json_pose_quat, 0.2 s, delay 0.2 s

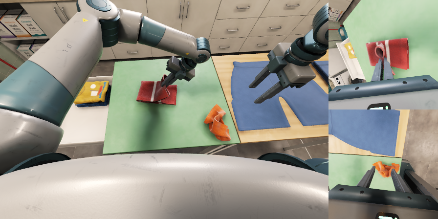R 395 -356 1057, 0 1 -100, -100 0 0, 60. L 544 -4 915, 5 52 -85, -9 -85 -52, 5. Base. Head 0 63. Camera 119 -3 1465, 45 0 -89, 0 -100 0
{"right": {"position": [0.395, -0.356, 1.057], "rotation": [0.005, -0.706, 0.708, 0.002], "gripper": 0.060}, "left": {"position": [0.544, -0.004, 0.915], "rotation": [0.270, -0.962, 0.051, -0.012], "gripper": 0.005}, "base": [0.000, 0.000, 0.000], "head": [-0.001, 1.101]}

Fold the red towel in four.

{"right": {"rotation": [0.005, -0.706, 0.709, 0.002]}, "left": {"position": [0.540, -0.036, 0.880], "rotation": [0.337, -0.940, 0.052, -0.018]}}
